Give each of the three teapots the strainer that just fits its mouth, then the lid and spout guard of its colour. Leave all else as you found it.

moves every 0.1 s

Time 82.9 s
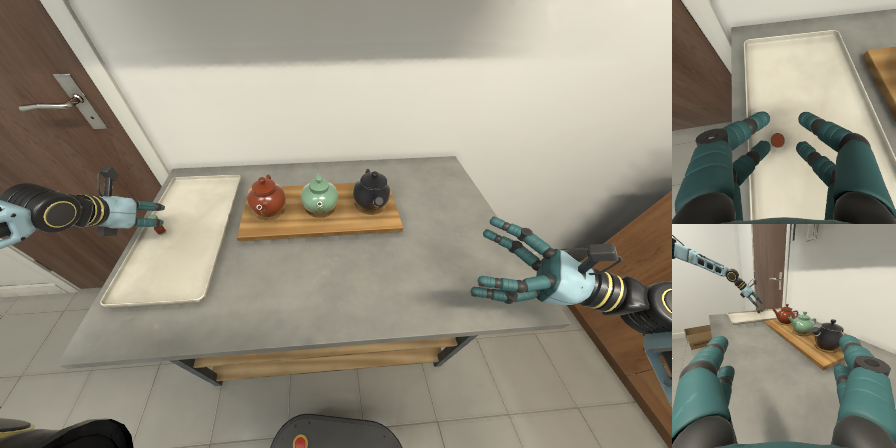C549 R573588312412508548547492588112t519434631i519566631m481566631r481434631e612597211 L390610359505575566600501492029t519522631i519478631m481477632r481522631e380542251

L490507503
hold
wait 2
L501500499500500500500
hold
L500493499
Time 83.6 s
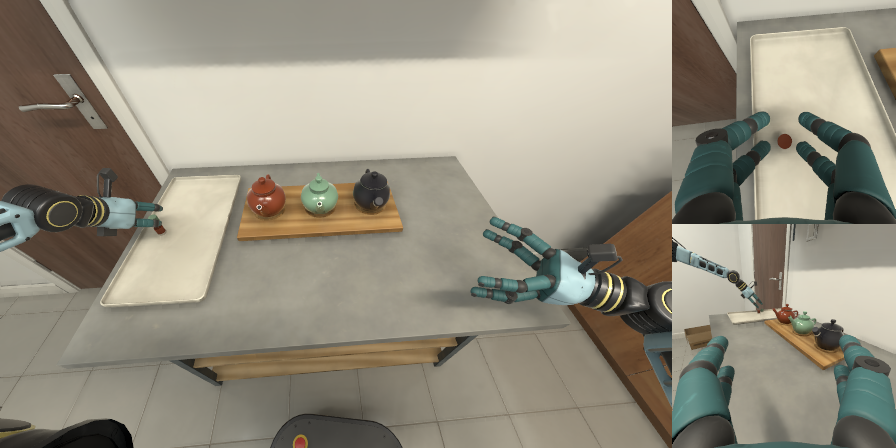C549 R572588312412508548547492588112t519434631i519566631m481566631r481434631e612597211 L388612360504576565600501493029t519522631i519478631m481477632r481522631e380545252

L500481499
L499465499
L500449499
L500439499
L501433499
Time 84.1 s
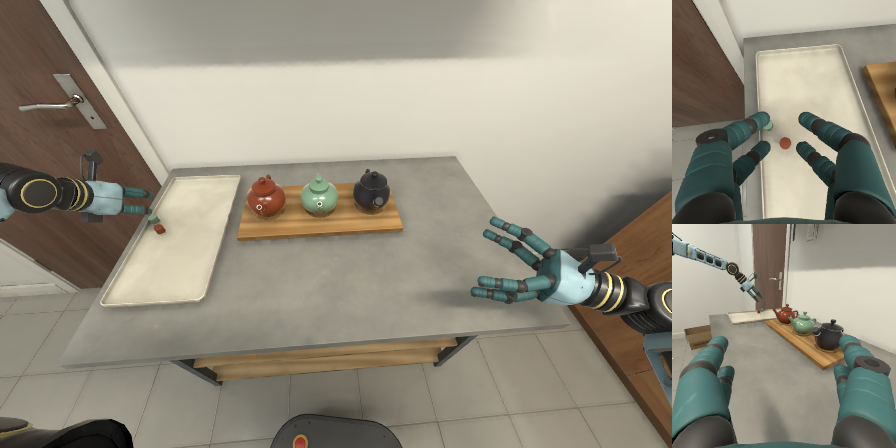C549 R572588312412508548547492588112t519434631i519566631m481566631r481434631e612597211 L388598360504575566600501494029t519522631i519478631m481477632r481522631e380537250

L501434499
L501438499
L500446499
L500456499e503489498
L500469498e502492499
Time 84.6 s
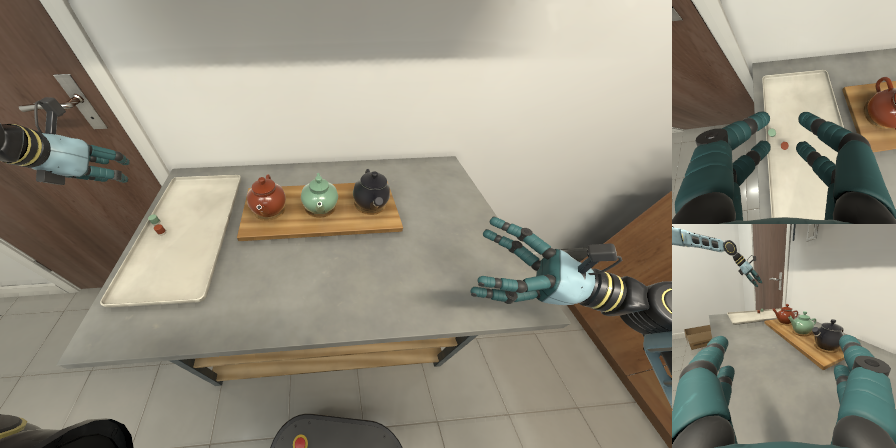C549 R572588312412508548547492588112t519434631i519566631m481566631r481434631e612597211 L388575360504576565600501493029t519522631i519478631m481477632r481522631e381531247

L500482499
L501491499
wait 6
L501500499
hold
hold
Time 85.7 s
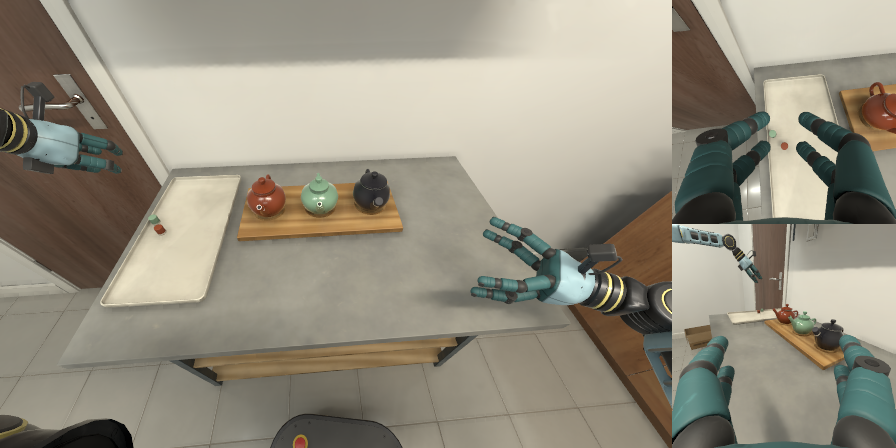C549 R572588312412508548547492588112t519434631i519566631m481566631r481434631e612597211 L388571360504576565600501493029t519522631i519478631m481477632r481522631e382530247

hold
L501499499
L506499499500501500500
L517500500499504500500e498511505
L531501501498508500500e496523510
L542500500498511500500e494540515
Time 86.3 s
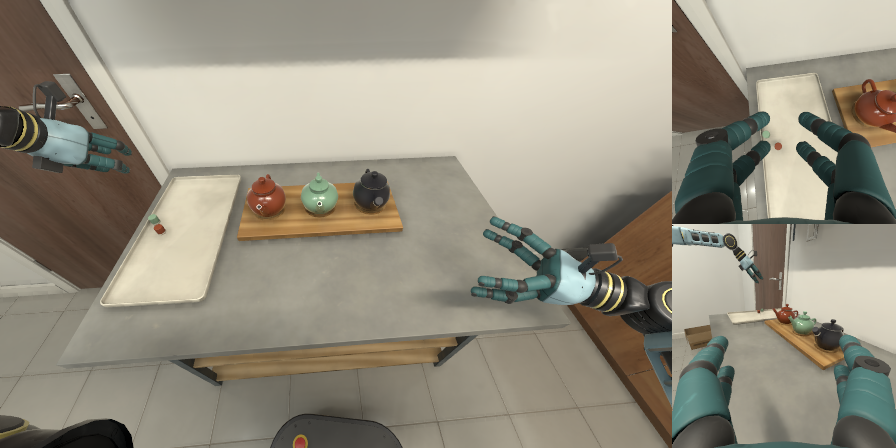C549 R572588312412508548547492588112t519434631i519566631m481566631r481434631e612597211 L394571360507576564599501488029t519522631i519478631m481477632r481522631e381532249

L542496496499512501500e494553516
Re500500501 L532490490e497563513
L513486483502503501500e501569510
L492487476502495500500e504566502
L474490471502490499500e507560496
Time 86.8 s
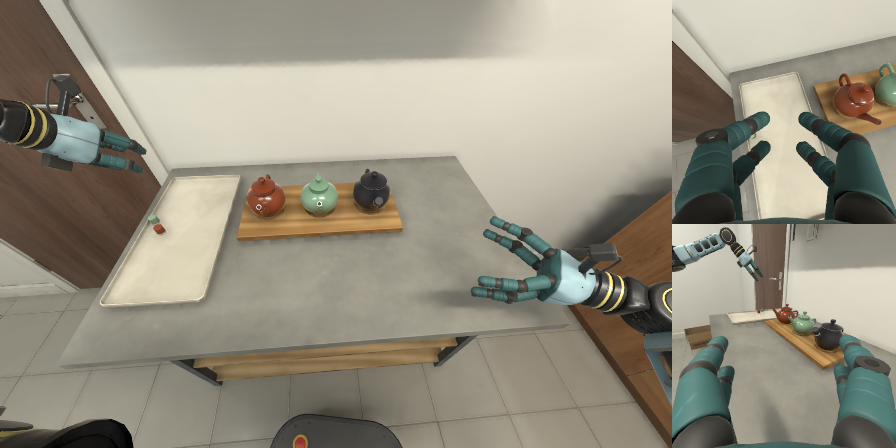C549 R572588312412508548547492588112t519434631i519566631m481566631r481434631e612597211 L402567355511576564598502482029t519522631i519478631m481477632r481522631e380556253

L468495471501487499500
L472498477500489499500
L482500485
L492500493500496500500
hold
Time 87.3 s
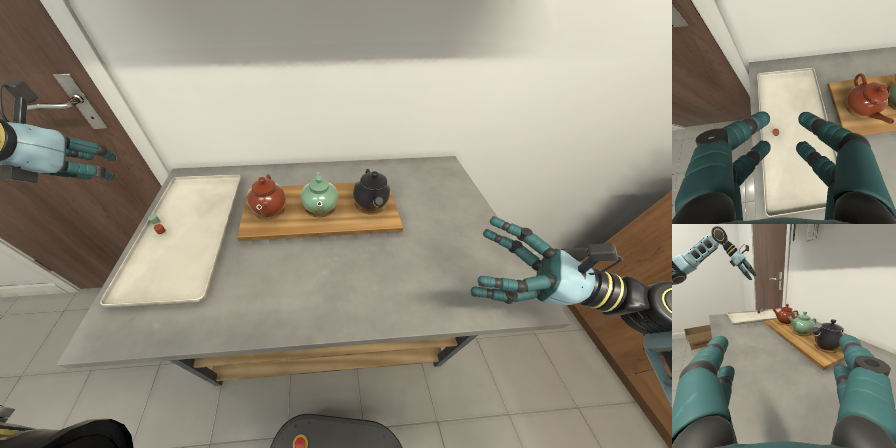C549 R572588312412508548547492588112t519434631i519566631m481566631r481434631e612597211 L394567349504575566600500493029t519522631i519478631m481477632r481522631e383570251

hold
hold
L498511507500499500500
L495525515500497500500
L493543522499495500500
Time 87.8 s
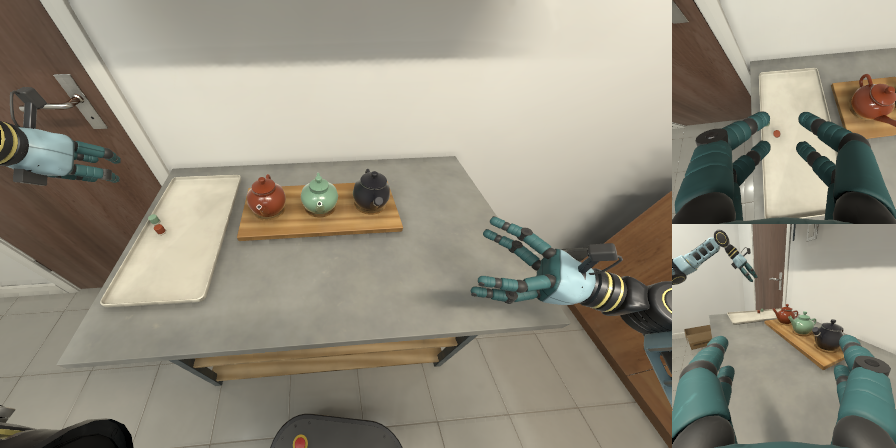C549 R572588312412508548547492588112t519434631i519566631m481566631r481434631e612597211 L393571352503575566600500495029t519522631i519478631m481477632r481522631e383570251

L491557524500493500500
L491567519500492500500
L492572513500492500500
L494572507500492500500e509525491
L495568504500493500500e509523491
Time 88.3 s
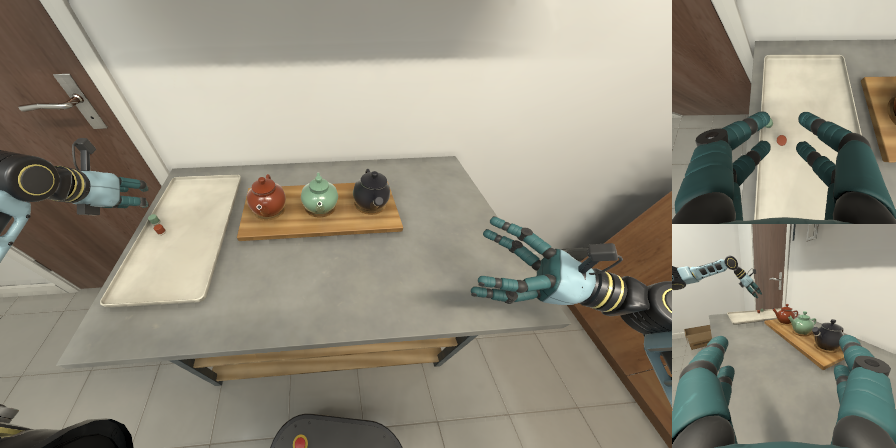C549 R572588312412508548547492588112t519434631i519566631m481566631r481434631e612597211 L389594358497576565600500505029t519522631i519478631m481477632r481522631e385577250

L497557503500494500500e508518494
L498544503e507514497
L499526502501497501500
L500513501
hold
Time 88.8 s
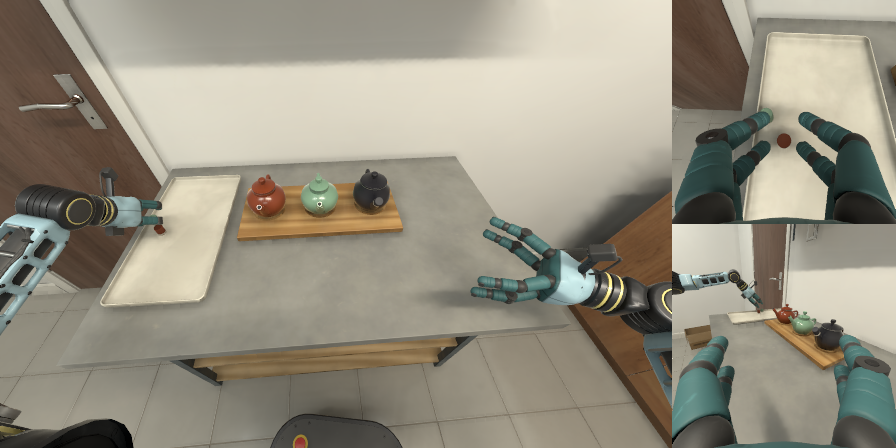C549 R572588312412508548547492588112t519434631i519566631m481566631r481434631e612597211 L388611359493576565599500510029t519522631i519478631m481477632r481522631e388582248

L500501499500500500500
hold
L500499499
hold
hold
hold
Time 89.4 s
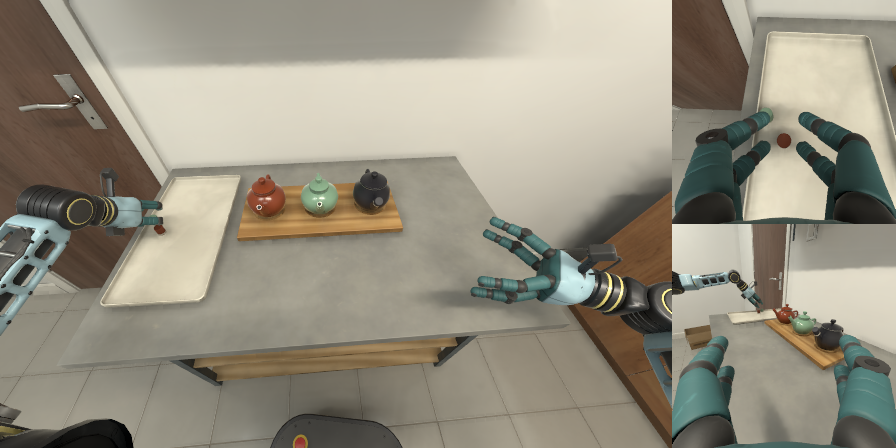C549 R572588312412508548547492588112t519434631i519566631m481566631r481434631e612597211 L388612360493576565599500510029t519522631i519478631m481477632r481522631e388582248

L500510503
L500519507501500500500
L499525507
L499523505t500496500i500504500m500506499r500496500
L499516502
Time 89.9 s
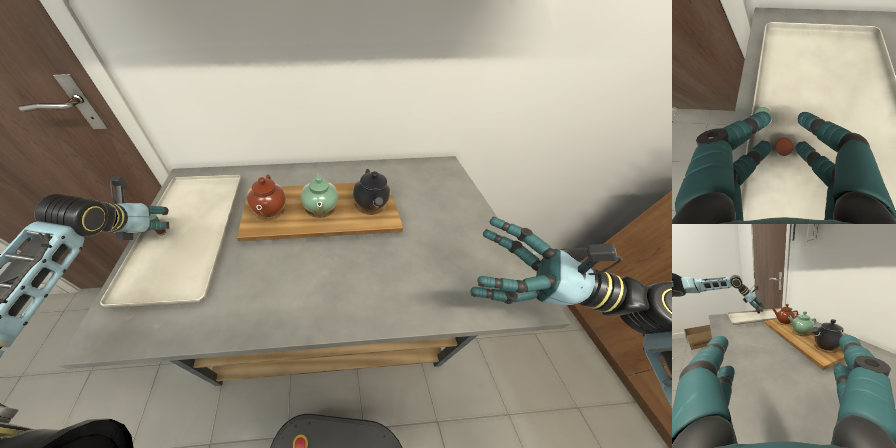C549 R572588312412508548547492588112t519434631i519566631m481566631r481434631e612597211 L388619362493575565599500510025t519521631i519479631m481479631r481520631e389585250

L500509500t500496500i500504500m500506499r500496500
Lt500496500i500504500m500505500r500496500
L501502499t500496500i500504500m500504500r500496500
Lt500496500i500504500m500499500r500501500
Lt500500499i500501499m500502499r500498499
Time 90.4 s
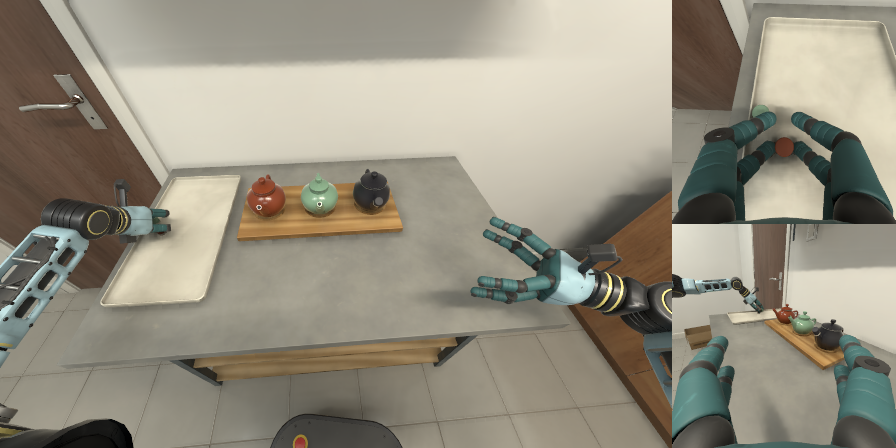C549 R572588312412508548547492588112t519434631i519566631m481566631r481434631e611597211 L388621362493575565599500510015t519515631i519484631m481483631r481518631e390586250

Lt500497499i500505498m500508497r500493498
Li500506497m500509497r500491497
Lt500497499
L500498499i500503499
L503489499501502500500
